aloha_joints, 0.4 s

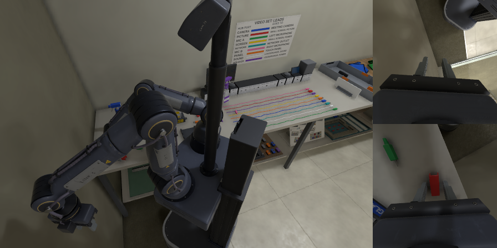R joints -26 80 -1 65 -24 47 23, 521 78 23, 0 0 -100, -36 93 0, 41. L joints 65 -14 9 114 -10 64 61, 190 469 321, 0 0 -100, -91 -41 0, 36. Torso joints 577. Base. Camera -215 493 970, 38 -62 -69, -87 -49 -3
[1.136, -0.247, 0.149, 1.990, -0.175, 1.110, 1.064, 0.33, -0.459, 1.388, -0.010, 1.137, -0.418, 0.817, 0.407, 0.37, 0.577, 0.000, 0.000, 0.000]

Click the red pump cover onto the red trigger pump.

[1.136, -0.247, 0.149, 1.991, -0.176, 1.110, 1.064, 0.33, -0.456, 1.403, -0.012, 1.129, -0.420, 0.808, 0.407, 0.24, 0.578, 0.000, 0.000, 0.000]
